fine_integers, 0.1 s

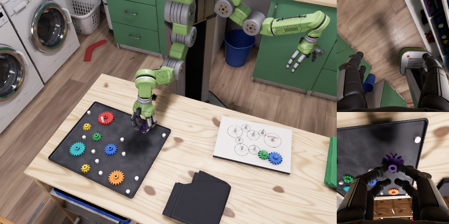R 311 -546 97, 12 -23 -97, 87 48 0, 16, tips 19 -16 146, 18 16 146, -18 11 145, -18 -12 145. L 397 349 97, 0 0 -100, 0 -100 0, 126, tips 18 74 147, 18 -74 147, -18 -74 147, -18 74 147. Base. Camera 1037 -808 1148, -55 30 -78, 52 85 -4
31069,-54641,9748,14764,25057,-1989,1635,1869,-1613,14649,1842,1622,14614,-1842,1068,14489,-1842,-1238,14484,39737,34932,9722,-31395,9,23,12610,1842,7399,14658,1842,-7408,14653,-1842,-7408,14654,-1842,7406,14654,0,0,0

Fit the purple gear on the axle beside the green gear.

33750,-51733,10777,14432,25247,-1950,178,1868,-1259,14540,1842,1165,14470,-1842,1054,14493,-1842,-1264,14537,39758,34936,9711,-31406,10,4,12610,1842,7399,14658,1842,-7408,14653,-1842,-7408,14653,-1842,7406,14654,4,6,2
